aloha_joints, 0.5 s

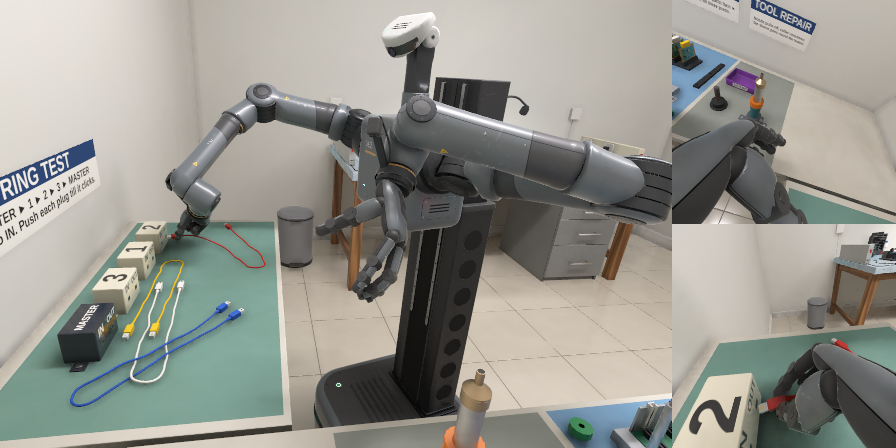R joints 97 51 -119 83 -106 81 12, 607 -313 33, 58 -25 -77, -53 -83 -14, 0, tips 11 39 122, 24 57 124, 6 45 63, -13 41 57. L joints -58 83 77 141 -110 88 -24, 393 374 251, 78 -12 -62, 18 -90 40, 96, tips 17 13 122, 29 -106 123, 6 -107 125, -18 -107 121. Torso joints 542. Base. Camera 615 848 506, -38 -85 -36, -92 38 5
[-1.004, 1.445, 1.342, 2.462, -1.923, 1.539, -0.413, 1.00, 0.017, 0.013, 0.122, 0.029, -0.106, 0.123, 0.006, -0.107, 0.125, -0.018, -0.107, 0.121, 1.702, 0.893, -2.085, 1.445, -1.843, 1.419, 0.213, 0.00, 0.011, 0.039, 0.122, 0.024, 0.057, 0.124, 0.006, 0.045, 0.063, -0.013, 0.041, 0.057, 0.542, 0.000, 0.000, 0.000]

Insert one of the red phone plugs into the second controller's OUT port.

[-1.004, 1.443, 1.343, 2.463, -1.923, 1.539, -0.414, 1.00, 0.017, 0.013, 0.122, 0.029, -0.106, 0.123, 0.006, -0.107, 0.125, -0.018, -0.107, 0.121, 1.665, 0.923, -2.020, 1.369, -1.717, 1.425, 0.236, 0.00, 0.023, 0.053, 0.117, 0.023, 0.041, 0.117, 0.006, 0.045, 0.063, -0.013, 0.042, 0.056, 0.543, 0.000, 0.000, 0.000]
